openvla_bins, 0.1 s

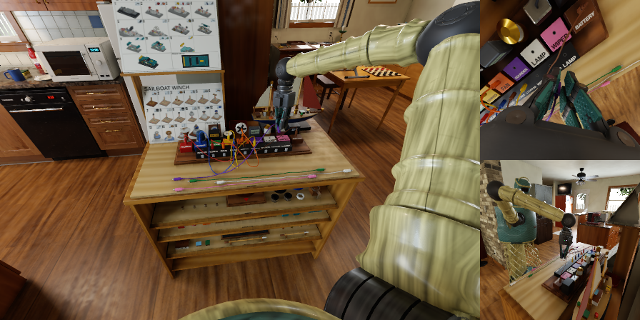R 191 -165 903, 3 84 54, 69 37 -62, 11. Base. Head -29 39. Camera 620, 0 -77 -64

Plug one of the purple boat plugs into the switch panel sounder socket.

126 124 129 122 116 133 0 128 128 128 128 128
